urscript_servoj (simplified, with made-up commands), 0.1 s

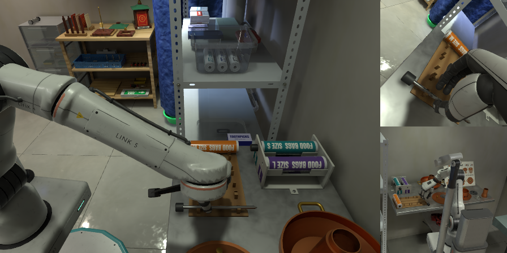R joints 4 23 95 -115 -80 79, 618 99 51, 16 2 -99, -13 99 0, 22, tips 22 45 177, 33 88 178, 9 88 178, -14 57 94, -30 56 85. Torso joints 400. Base. Camera 640 -356 653, -12 80 -59, 99 14 -1
servoj([0.0672, 0.4061, 1.6637, -2.0121, -1.3885, 1.3871])
rq_move(214)
set_thumb([0.022, 0.045, 0.177])
set_index([0.033, 0.088, 0.178])
set_middle([0.009, 0.088, 0.178])
set_ring([-0.014, 0.057, 0.094])
set_little([-0.030, 0.056, 0.085])
set_torso([0.400])
set_base([0.000, 0.000, 0.0000])

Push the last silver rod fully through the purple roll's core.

servoj([0.0656, 0.4295, 1.6729, -2.0128, -1.3528, 1.3479])
set_little([-0.030, 0.056, 0.084])
set_base([0.000, 0.000, -0.0001])
